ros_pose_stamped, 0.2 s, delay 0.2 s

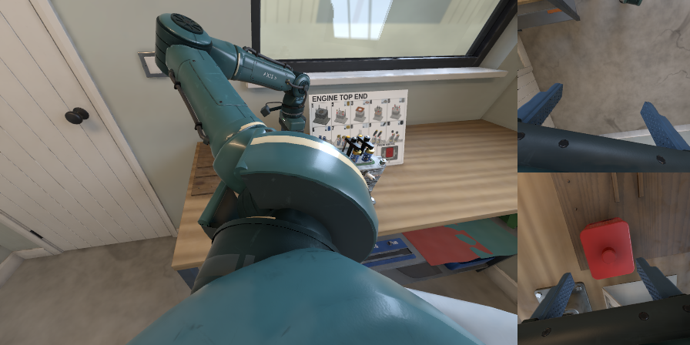R 63 -626 124, 0 0 -100, 41 -91 0, 87. L 488 52 225, 0 0 -100, 0 100 0, 110. Base. Head -77 40. Camera 48 -83 454, 17 -75 -64, -98 -22 0
right_pose: {position: {x: 0.0631, y: -0.6263, z: 0.1240}, orientation: {x: 0.978, y: 0.209, z: 0.002, w: 0.000}}
right_gripper: {position: 0.0871}
left_pose: {position: {x: 0.4882, y: 0.0524, z: 0.2248}, orientation: {x: 0.000, y: 1.000, z: 0.000, w: 0.000}}
left_gripper: {position: 0.1100}
base: {forward: 0.0000, left: 0.0000, turn_left: 0.000}
head: {pan: -1.351, tilt: 0.697}

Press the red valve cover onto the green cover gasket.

right_pose: {position: {x: 0.0781, y: -0.6304, z: 0.1140}, orientation: {x: 0.977, y: 0.213, z: 0.007, w: -0.001}}
left_pose: {position: {x: 0.4880, y: 0.0526, z: 0.2245}, orientation: {x: 0.000, y: 1.000, z: 0.000, w: 0.000}}
base: {forward: -0.0001, left: 0.0000, turn_left: 0.000}
head: {pan: -1.348, tilt: 0.697}
